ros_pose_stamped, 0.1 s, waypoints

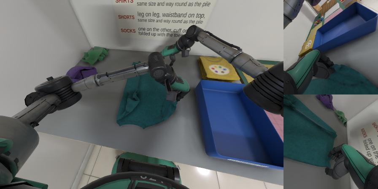R 688 -52 37, 14 -5 -99, 22 98 -2, 38, tips 13 20 124, 24 73 127, 3 72 126, -12 70 122, -28 71 110. L 425 -96 49, 0 0 -100, -29 96 0, 0, tips 13 -38 124, 22 -50 126, 3 -50 125, -12 -47 122, -27 -49 109. Base. Head 9 43. Camera 170 12 429, 56 11 -82, 15 -99 -3
right_pose: {position: {x: 0.6879, y: -0.0520, z: 0.0373}, orientation: {x: 0.110, y: 0.991, z: -0.019, w: 0.072}}
right_gripper: {position: 0.0380}
right_thumb: {thumb_x: 0.0129, thumb_y: 0.0195, thumb_z: 0.1236}
right_index: {index_x: 0.0235, index_y: 0.0729, index_z: 0.1271}
right_middle: {middle_x: 0.0029, middle_y: 0.0723, middle_z: 0.1264}
right_ring: {ring_x: -0.0121, ring_y: 0.0700, ring_z: 0.1218}
right_little: {little_x: -0.0277, little_y: 0.0708, little_z: 0.1098}
left_pose: {position: {x: 0.4249, y: -0.0962, z: 0.0491}, orientation: {x: -0.144, y: 0.990, z: -0.001, w: 0.001}}
left_gripper: {position: 0.0000}
left_thumb: {thumb_x: 0.0135, thumb_y: -0.0380, thumb_z: 0.1241}
left_index: {index_x: 0.0220, index_y: -0.0499, index_z: 0.1256}
left_middle: {middle_x: 0.0032, middle_y: -0.0499, middle_z: 0.1252}
left_ring: {ring_x: -0.0125, ring_y: -0.0474, ring_z: 0.1220}
left_little: {little_x: -0.0270, little_y: -0.0489, little_z: 0.1094}
base: {forward: 0.0000, left: 0.0000, turn_left: 0.000}
head: {pan: 0.151, tilt: 0.751}

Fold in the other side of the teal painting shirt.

right_pose: {position: {x: 0.6879, y: -0.0518, z: 0.0373}, orientation: {x: 0.110, y: 0.991, z: -0.018, w: 0.076}}
right_gripper: {position: 0.0383}
right_thumb: {thumb_x: 0.0147, thumb_y: 0.0204, thumb_z: 0.1246}
right_index: {index_x: 0.0206, index_y: 0.0731, index_z: 0.1251}
right_middle: {middle_x: 0.0037, middle_y: 0.0732, middle_z: 0.1256}
right_ring: {ring_x: -0.0120, ring_y: 0.0724, ring_z: 0.1212}
right_little: {little_x: -0.0278, little_y: 0.0763, little_z: 0.1090}
left_pose: {position: {x: 0.4249, y: -0.0962, z: 0.0490}, orientation: {x: -0.147, y: 0.989, z: -0.001, w: 0.002}}
left_thumb: {thumb_x: 0.0193, thumb_y: -0.0706, thumb_z: 0.1081}
left_index: {index_x: 0.0190, index_y: -0.0315, index_z: 0.1173}
left_middle: {middle_x: 0.0048, middle_y: -0.0399, middle_z: 0.1199}
left_ring: {ring_x: -0.0125, ring_y: -0.0481, ring_z: 0.1220}
left_little: {little_x: -0.0271, little_y: -0.0488, little_z: 0.1094}
base: {forward: -0.0007, left: 0.0000, turn_left: 0.000}
head: {pan: 0.149, tilt: 0.750}
